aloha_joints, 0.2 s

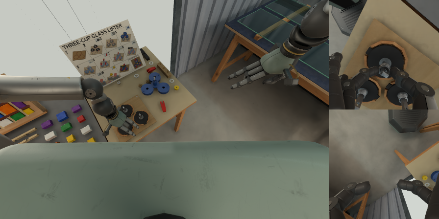R joints -19 129 17 127 -62 25 56, 410 -360 330, 0 0 -100, 0 100 0, 45, tips 0 -32 129, 23 101 131, 0 31 130, -23 101 131. L joints 77 54 -112 127 -65 -23 43, 333 229 58, -2 -4 -100, 42 91 -5, 18, tips 0 19 144, 23 -82 144, 0 -16 146, -23 -77 145. Torso joints 881. Base. Camera 115 -1 725, 42 0 -91, -1 -100 0
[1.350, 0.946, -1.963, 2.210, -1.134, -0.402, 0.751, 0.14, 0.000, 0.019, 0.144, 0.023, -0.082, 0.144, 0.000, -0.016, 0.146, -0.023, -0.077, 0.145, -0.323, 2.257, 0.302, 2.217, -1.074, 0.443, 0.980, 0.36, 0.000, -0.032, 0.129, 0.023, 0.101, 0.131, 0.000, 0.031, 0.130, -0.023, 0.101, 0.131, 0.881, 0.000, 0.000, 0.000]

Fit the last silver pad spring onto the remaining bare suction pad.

[1.337, 0.943, -1.966, 2.198, -1.120, -0.411, 0.738, 0.03, 0.000, 0.013, 0.142, 0.023, -0.081, 0.144, 0.000, -0.009, 0.143, -0.023, -0.077, 0.146, -0.323, 2.257, 0.302, 2.217, -1.074, 0.443, 0.980, 0.36, 0.000, -0.032, 0.129, 0.023, 0.104, 0.128, 0.000, 0.031, 0.131, -0.023, 0.104, 0.128, 0.881, 0.000, 0.000, 0.000]
